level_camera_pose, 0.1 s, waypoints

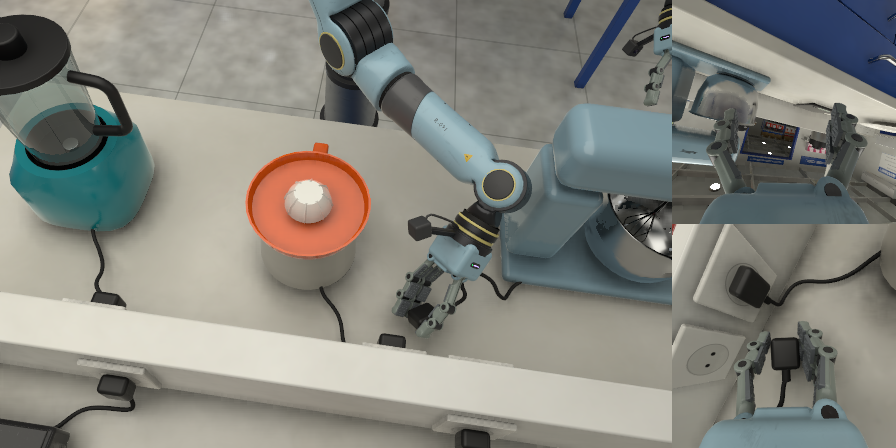R 150 695 245, -46 65 -61, -41 46 79, 36. L 651 640 638, 3 55 -84, 96 23 19, 104. Camera 739, 4 86 51, 100 -5 0
R537674311454565439459546579036 L663660409503555416596523519104

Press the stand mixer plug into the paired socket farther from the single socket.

R539674310456560433445541573027 L663660410
